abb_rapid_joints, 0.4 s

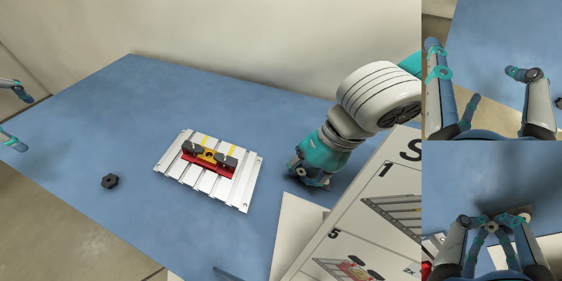R joints 58 53 -102 116 -128 58 89, 295 -244 18, 0 0 -100, -100 2 0, 18, tips 0 -16 123, 15 0 123, 0 16 123, -16 0 123. L joints 70 79 -102 124 -145 55 25, 428 372 157, 48 11 -87, 45 -88 14, 61, tips 0 37 123, 92 0 112, 0 -37 123, -96 0 109. Torso joints 588. Base. Head -6 52. Camera 151 -8 355, 61 -6 -79, -10 -99 0
T_ROB_R: MoveAbsJ [57.6,53.2,-102.4,115.7,-128.0,58.4,88.7], vmax, fine, tool0;
T_ROB_R: g_MoveTo 17.9;
T_ROB_R: Set_thumb [0.0,-15.7,122.8];
T_ROB_R: Set_index [14.7,0.0,123.2];
T_ROB_R: Set_middle [0.0,15.6,122.6];
T_ROB_R: Set_ring [-16.1,0.0,123.0];
T_ROB_L: MoveAbsJ [69.8,78.8,-102.3,124.3,-144.8,54.5,25.1], vmax, fine, tool0;
T_ROB_L: g_MoveTo 61.1;
T_ROB_L: Set_thumb [0.0,37.1,122.8];
T_ROB_L: Set_index [92.2,0.0,112.1];
T_ROB_L: Set_middle [0.0,-37.4,123.3];
T_ROB_L: Set_ring [-95.7,0.0,109.1];
Set_torso [588.1];
Set_base [0.0,0.0,0.0];
Set_head [-5.9,52.0];

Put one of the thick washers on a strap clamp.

T_ROB_R: MoveAbsJ [58.3,53.8,-102.0,116.9,-127.3,59.1,88.8], vmax, fine, tool0;
T_ROB_R: g_MoveTo 2.9;
T_ROB_R: Set_thumb [0.0,-12.0,120.8];
T_ROB_R: Set_index [6.8,0.0,119.0];
T_ROB_R: Set_middle [0.0,9.6,119.6];
T_ROB_R: Set_ring [-9.9,0.0,119.8];
T_ROB_L: g_MoveTo 62.0;
T_ROB_L: Set_thumb [0.0,37.3,122.9];
T_ROB_L: Set_index [95.5,0.0,108.9];
T_ROB_L: Set_middle [0.0,-38.1,123.4];
T_ROB_L: Set_ring [-95.8,0.0,109.1];
